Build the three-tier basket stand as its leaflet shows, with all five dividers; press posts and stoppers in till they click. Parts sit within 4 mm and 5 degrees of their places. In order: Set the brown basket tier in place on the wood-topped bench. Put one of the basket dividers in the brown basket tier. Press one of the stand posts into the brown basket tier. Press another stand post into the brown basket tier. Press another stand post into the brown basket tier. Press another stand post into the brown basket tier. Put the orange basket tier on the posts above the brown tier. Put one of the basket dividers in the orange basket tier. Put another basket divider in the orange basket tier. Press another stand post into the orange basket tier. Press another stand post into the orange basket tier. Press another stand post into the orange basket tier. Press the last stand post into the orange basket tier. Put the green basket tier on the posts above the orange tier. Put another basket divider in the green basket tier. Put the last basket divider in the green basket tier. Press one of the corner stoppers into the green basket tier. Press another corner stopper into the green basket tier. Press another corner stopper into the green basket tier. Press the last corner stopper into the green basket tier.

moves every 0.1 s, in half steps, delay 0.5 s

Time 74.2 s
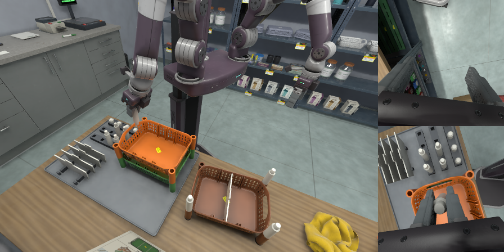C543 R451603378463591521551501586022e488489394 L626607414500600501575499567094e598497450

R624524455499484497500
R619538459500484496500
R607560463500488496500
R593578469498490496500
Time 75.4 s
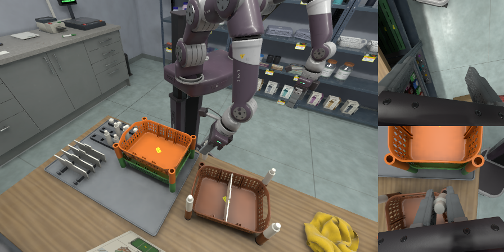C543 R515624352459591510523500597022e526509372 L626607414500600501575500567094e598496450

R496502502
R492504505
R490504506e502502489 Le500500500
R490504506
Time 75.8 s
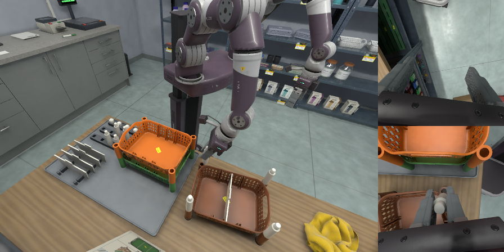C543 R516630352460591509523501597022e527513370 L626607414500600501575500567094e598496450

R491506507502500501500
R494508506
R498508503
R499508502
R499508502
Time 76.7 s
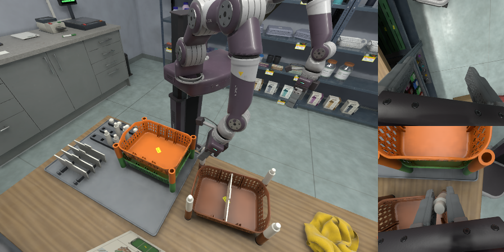C543 R513633353460591510523500597022e527514368 L626607414500600501575500567094e598496450

R501510503
R501508503
R499510502
R499514502
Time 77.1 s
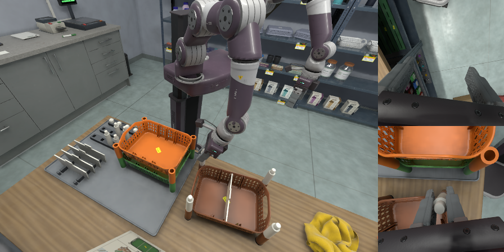C543 R513635353460591510523500597022e527516367 L626607414500600501575500567094e598496450

R499518502
R500500500
hold
hold
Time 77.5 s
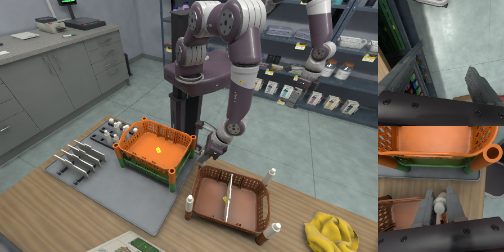C543 R513637353460591509523500597022e528518366 L626607414500600501575500567094e598496450

hold
hold
hold
R499498502
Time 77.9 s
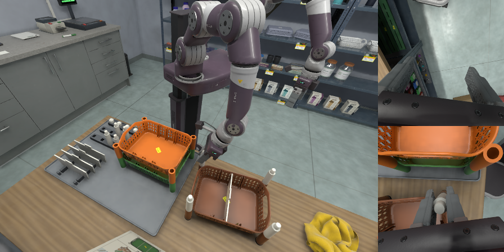C543 R513637353460591510523499597022e528518366 L626608414500600501575500567094e598497450

hold
hold
hold
hold
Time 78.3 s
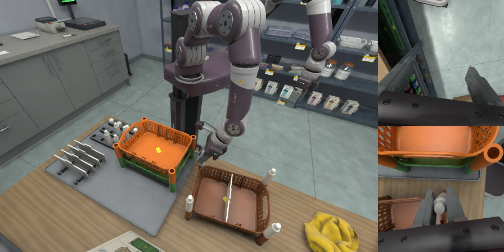C543 R513637353460591510523500597022e528518366 L626607414500600501575500567094e598497450

R499498502500500500516
hold
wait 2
R501492503
R501482503
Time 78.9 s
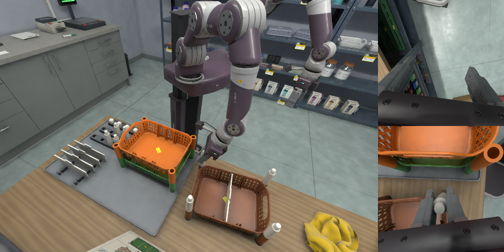C543 R513637353460591510523499597022e528518366 L626607414500600501575500567094e598496450

R499462502
R499434502
R482418510499508497500
R454416524501522494500
R430432533501536491500
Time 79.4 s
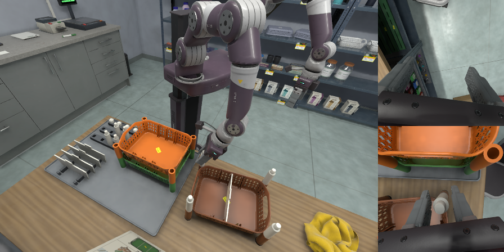C543 R513637353460591510523499597038e528518366 L626607414500600501575500567094e598496450

R419456536502546489500
R419476536503552488500
R425486533500554488500
R428490532497554489516
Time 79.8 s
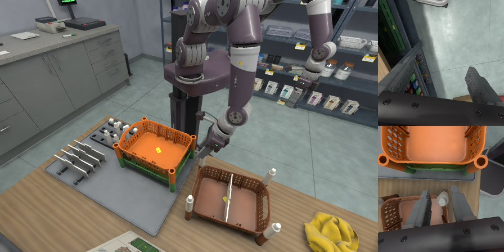C543 R512624353461592510525500597038e524507372 L626607414500600501575500567094e598496450

R431492531497552489500
R433492530495552488500
R434494529494554490500
R435496527493552491500
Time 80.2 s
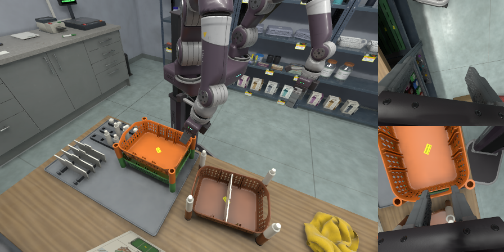C543 R496614361474594521553496584038e507497377 L626607414500600501575500567094e598497450

R435498524492552490500
R434498526491552492500
R432500525490552494500
R429502526490552494500
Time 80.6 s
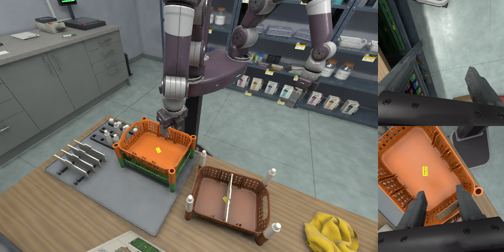C543 R482612367493597525582491557054e491494381 L626607414500600501575500567094e598497450

R427504526489552496500
R422508526488552497500
R418512529488552497500
R420522530489546498500
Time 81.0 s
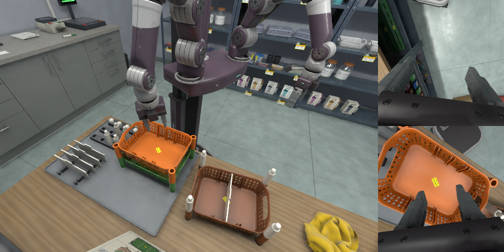C543 R468612372510598518596486522054e478493387 L626607414500600501575500567094e598497450

R427536526491538499500
R448540518495526501500
R473534510498514503500
R492522505
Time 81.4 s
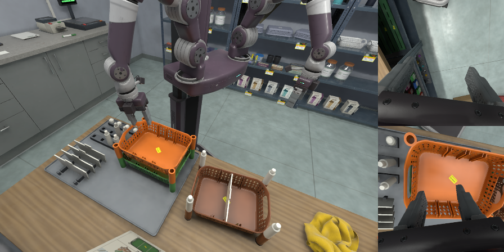C543 R452613377519598503597482485054e466495395 L626607414500600501575500567094e598497450

R501510503
hold
R502498501500500500500
hold
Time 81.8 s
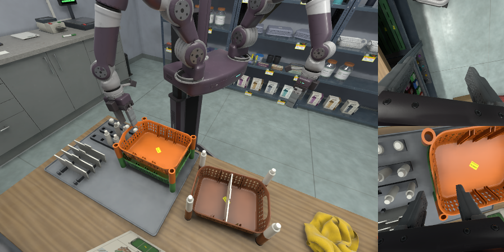C543 R438620382520598491589478460054e453501400 L626607414500600501575500567094e598497450

hold
R503506502 Le497506505
R506516501
R510532499
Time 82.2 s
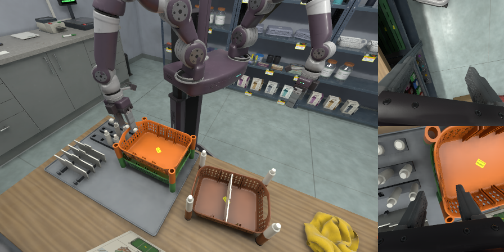C543 R437623382519598491588479458054e451504400 L626607414500600501575500567094e598497450

R511546497
R511554497
R511552497
R508538498
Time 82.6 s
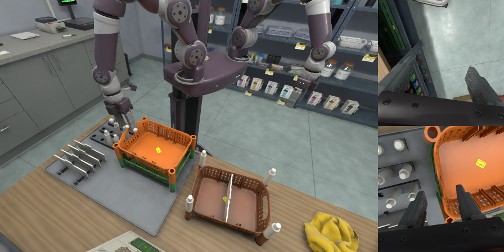C543 R437625382519598491588479458054e452504400 L626608414500600501575499567094e598497450

R505522499
R504508500
R502500501
hold
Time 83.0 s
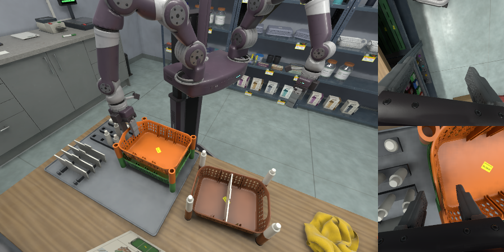C543 R439635381519598491588479458054e448511397 L626607414500600501575500567094e598497451

R501498503500500500460
R501498503500500500460
R502498501500500500461
hold
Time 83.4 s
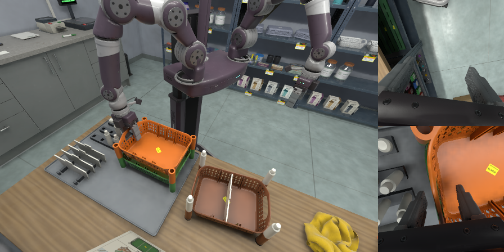C543 R440640380519598491588479458054e446516395 L626607414500600501575500567094e598497451

hold
hold
hold
hold
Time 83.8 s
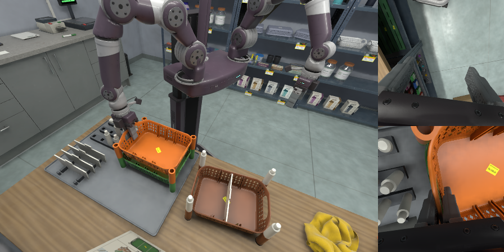C543 R440640380519598491588479458011e446516395 L626607414500600501575499567094e598497451

L493498496498504499460
L482494487497510501460
L465488473496516500460
L450484459491524499460
L434480447488532500460
L421476437487538499476
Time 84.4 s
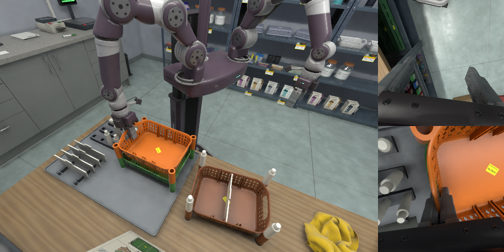C543 R440640380519598491588479458006e446516395 L625607414500600501575500566094e598497451

L417474433487540499500
L415474432486542501500
L415474432486540501500
L416474430486540501500
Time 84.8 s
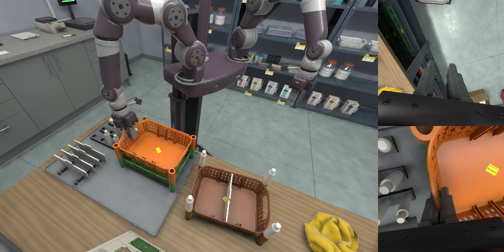C543 R440640380519598491588479458006e446516395 L616605407501600496584502554014e593496450

L413472431486542501500
L415474432486542501500
L413474431484542500500
L415472432484540500500
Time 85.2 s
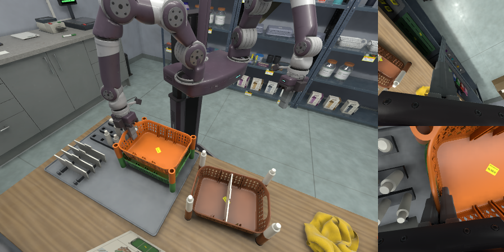C543 R440640380519598491588479458006e446516395 L598599392499599487596504527000e584494448

L412472432486540501500
L416474434486540501500
L425476442486536501500
L440480453488530500500
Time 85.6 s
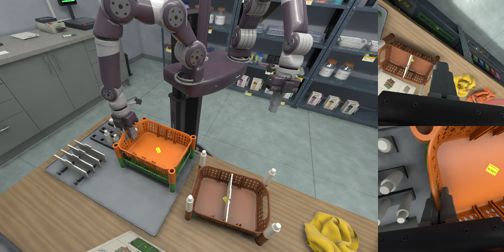C543 R440640380519598491588479458006e446516395 L579594376495597478600504496000e576495445

L459484467492520502500
L474490480495512501500
L489494491
hold
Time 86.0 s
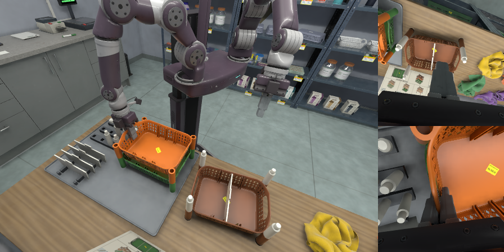C543 R440640380519598491588479458006e446516395 L560589362488595471594502467000e570497439

hold
hold
hold
hold
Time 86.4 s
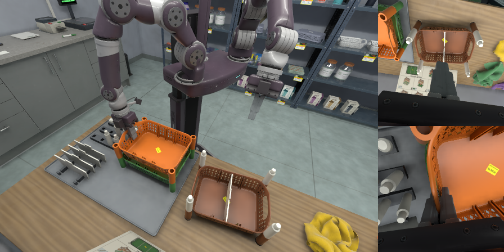C543 R440640380519598491588479458006e446516395 L552586355484594468589500454000e566500436

L503498502
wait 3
R501492503
R501482503
R502468501
R503454502 L502498504
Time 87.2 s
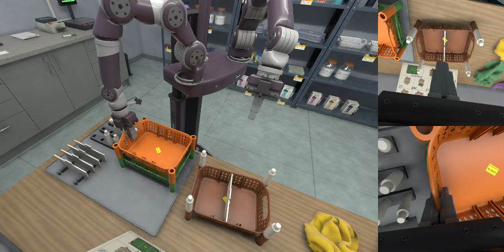C543 R440640380519598491588479458006e446516395 L552586355484593468589500454000e566500436

R504436500
R509424496
R520416489
R530416481
R544424468499498497500
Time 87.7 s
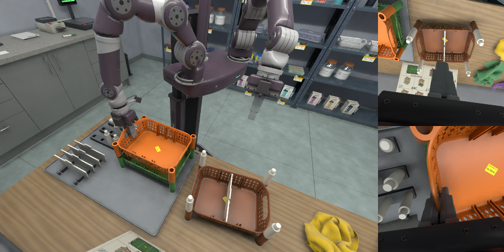C543 R440635380518598491588480458006e449511396 L552586355484593468589500454000e566500436

R558436460499496497500
R570452453498496496500
R574466449498496496500
R576478445498494496500
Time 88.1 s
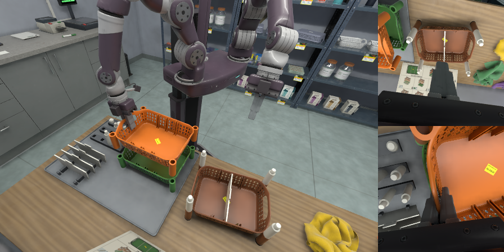C543 R442621379518598491588480458007e457501399 L552586355484593468589500454000e566500436

R577484443498494496500
R579490444498494496500
R581492445498494496500
R581494445499494495500
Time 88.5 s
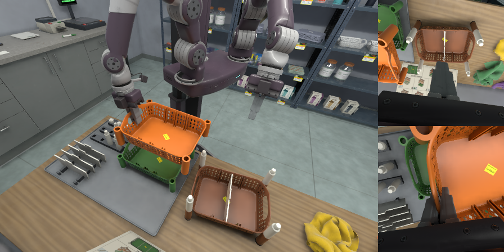C543 R453607371518598492589480459007e471492399 L552586355484593468589500454000e566500436

R580494447499494495500
R581496445498494496500
R579498444496494495500
R579502444496494495500
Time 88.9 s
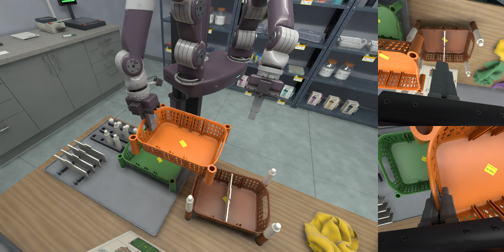C543 R469604358518598492591480462007e480490395 L552586355484593468589500454000e566500436

R578506446498496496500
R573512450498496496500
R565518457499496495500
R549524468
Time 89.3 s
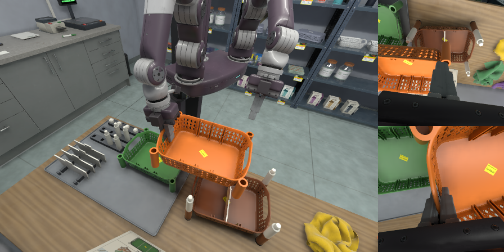C543 R486604346519598493592480466007e488490388 L552586355484593468589500454000e566500436

R530526481
R517522491
R505514499498498499500
R502506501
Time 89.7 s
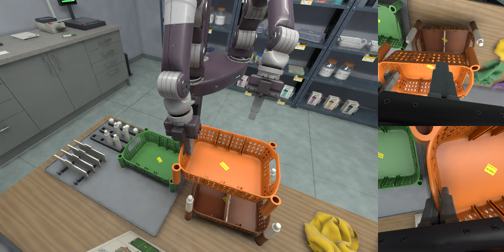C543 R504607333520598493593479470007e497496378 L552586355484593468589500454000e566500436

hold
hold
R501496503499500497500
hold
